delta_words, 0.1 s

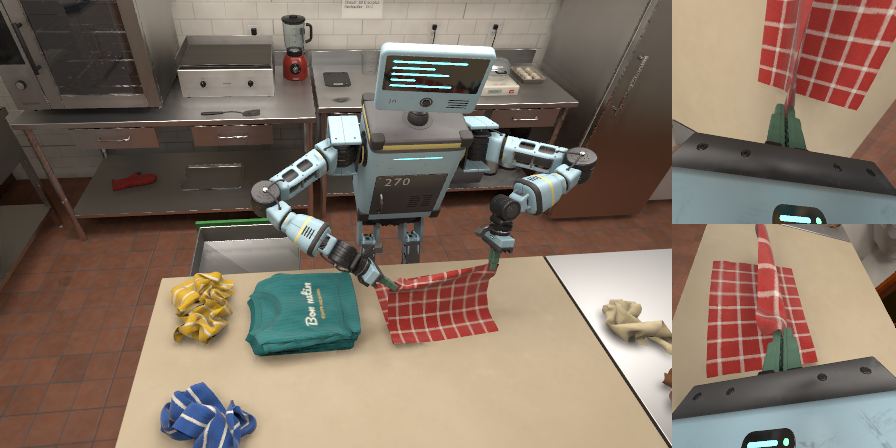R 214 1026 854, 81 58 -11, 16 -39 -91, 2. L 554 1007 933, -3 94 -35, -16 34 93, 2. Base. Camera 2004, 2 67 75, 100 -3 0

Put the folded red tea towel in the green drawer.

R left 4 down 20 away 18 tipnear 1 tipleft 2 close 2 L left 4 down 22 away 21 ccw 1 close 2 B500500500
